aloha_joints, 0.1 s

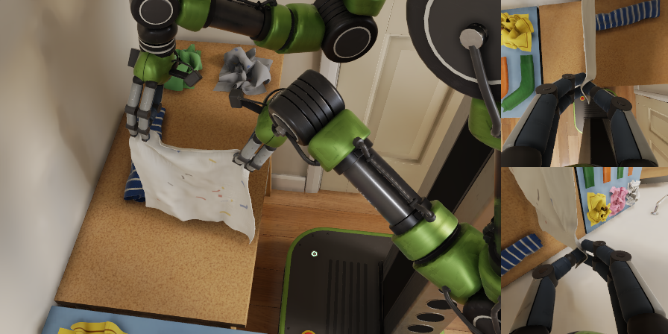R joints -22 9 109 -2 -112 -58, 507 30 1041, 20 64 -74, 7 74 67, 0, tips 0 -7 145, 12 4 148, -12 1 147. L joints -37 -30 141 20 -74 108, 317 54 1024, 47 3 -88, -13 -99 -11, 0, tips 0 3 146, 12 -5 147, -12 -5 148. Torso joints 744. Base. Camera 223 535 1697, 10 -56 -82, -99 -14 -3
[-0.641, -0.532, 2.464, 0.344, -1.285, 1.893, 0.00, 0.000, 0.003, 0.146, 0.012, -0.005, 0.147, -0.012, -0.005, 0.148, -0.392, 0.163, 1.909, -0.029, -1.963, -1.004, 0.00, 0.000, -0.007, 0.145, 0.012, 0.004, 0.148, -0.012, 0.001, 0.147, 0.744, 0.000, 0.000, 0.000]

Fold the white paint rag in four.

[-0.796, -0.450, 2.481, 0.184, -1.393, 2.205, 0.00, 0.000, -0.020, 0.132, 0.012, 0.013, 0.138, -0.012, 0.015, 0.138, -0.394, 0.168, 1.894, -0.020, -1.953, -1.078, 0.00, 0.000, 0.014, 0.133, 0.012, -0.017, 0.137, -0.012, -0.016, 0.137, 0.744, 0.000, 0.000, 0.000]
